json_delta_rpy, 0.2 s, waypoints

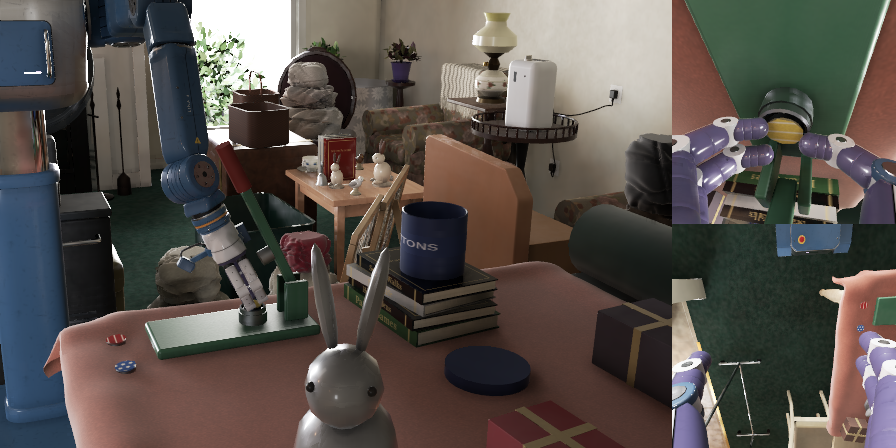R 547 -225 502, 0 0 -100, 0 100 0, 126, tips 0 -75 146, 12 74 147, -12 74 147. L 619 337 48, 19 40 -90, -98 14 -14, 21, tips 0 21 129, 12 -20 131, -12 -15 129. Camera 1815 -27 572, -88 37 -29, 39 92 1

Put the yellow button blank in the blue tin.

{"right": {"position": {"x": 0.5, "y": 0.1, "z": -0.2}, "rotation": {"roll": 0.0, "pitch": -0.1, "yaw": 0.0}}, "left": {"position": {"x": 0.3, "y": 0.0, "z": -1.9}, "grip": 0.04, "thumb": {"thumb_x": 0.0, "thumb_y": -4.4, "thumb_z": -1.8}, "index": {"index_x": 0.0, "index_y": 5.9, "index_z": -2.0}, "middle": {"middle_x": 0.0, "middle_y": 0.4, "middle_z": -0.2}}}
